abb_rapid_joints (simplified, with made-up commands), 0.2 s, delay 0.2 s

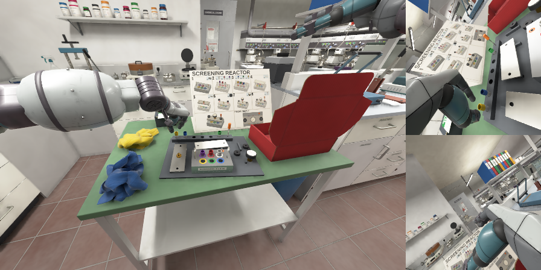R joints 80 60 8 134 -132 81 -77, 651 -362 452, 78 57 -26, 62 -75 24, 119, tips 21 -14 152, 30 130 154, 6 130 155. L joints 136 35 -98 103 61 -53 19, 849 3 83, 38 20 -90, -59 81 -7, 12, tips 21 -35 153, 23 -81 155, 9 -54 93. Torso joints 284. Camera 265 -17 404, 83 -16 -54, -19 -98 0
T_ROB_R: MoveAbsJ [79.9,59.9,8.2,134.0,-132.2,80.9,-76.6], v10, fine, tool0;
T_ROB_R: g_MoveTo 119.0;
T_ROB_R: Set_thumb [21.3,-13.6,151.9];
T_ROB_R: Set_index [29.9,129.6,153.6];
T_ROB_R: Set_middle [5.7,130.3,154.5];
T_ROB_L: MoveAbsJ [136.0,34.8,-97.7,102.5,61.1,-53.3,18.8], v10, fine, tool0;
T_ROB_L: g_MoveTo 11.5;
T_ROB_L: Set_thumb [21.3,-35.4,153.0];
T_ROB_L: Set_index [23.4,-80.6,155.1];
T_ROB_L: Set_middle [8.8,-54.1,92.7];
Set_torso [284.3];

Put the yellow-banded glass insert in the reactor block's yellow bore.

T_ROB_L: MoveAbsJ [135.8,34.8,-97.7,102.7,60.6,-53.3,19.3], v10, fine, tool0;
T_ROB_L: g_MoveTo 11.6;
T_ROB_L: Set_thumb [21.4,-35.4,153.0];
T_ROB_L: Set_index [23.4,-80.8,155.1];
T_ROB_L: Set_middle [8.8,-54.1,92.8];
